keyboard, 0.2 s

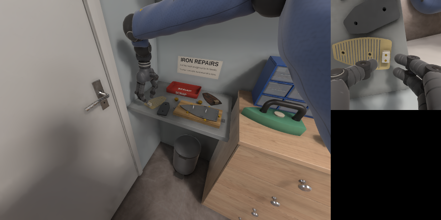R -103 377 606, 0 100 0, -67 0 -74, 31, tips 0 -27 176, 15 26 178, -15 26 178. Base. Camera 1301, 0 62 79, 100 0 0

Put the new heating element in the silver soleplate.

> d2 f17 s1
